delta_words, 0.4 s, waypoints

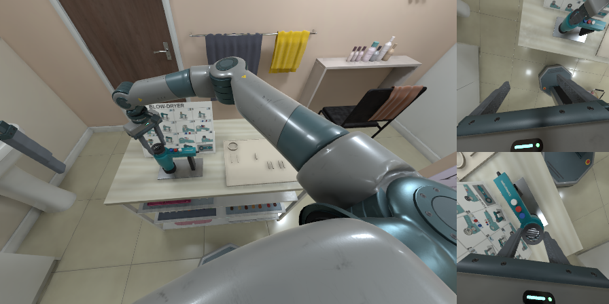R -325 538 448, 0 100 0, -56 0 -83, 58. L -463 306 165, 0 100 0, 91 0 41, 128. Base. Head -24 52. Camera 1581, 0 79 62, 100 0 0

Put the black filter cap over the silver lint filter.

R down 2 tipaway 0 close 10 L right 0 B500500500
